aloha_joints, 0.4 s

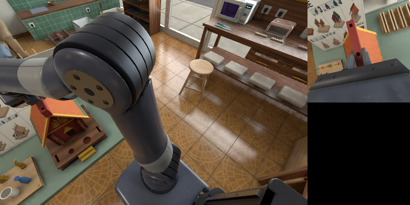R joints -28 18 84 -19 51 37, 536 186 285, 52 -1 -85, -1 -100 0, 22. Torso joints 466. Base. Camera -6 102 684, 43 -43 -79, -70 -71 0
[-0.481, 0.311, 1.473, -0.327, 0.888, 0.640, 0.20, 0.466, 0.000, 0.000, 0.000]

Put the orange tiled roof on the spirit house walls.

[-0.477, 0.319, 1.494, -0.330, 0.859, 0.645, 0.00, 0.466, 0.000, 0.000, 0.000]
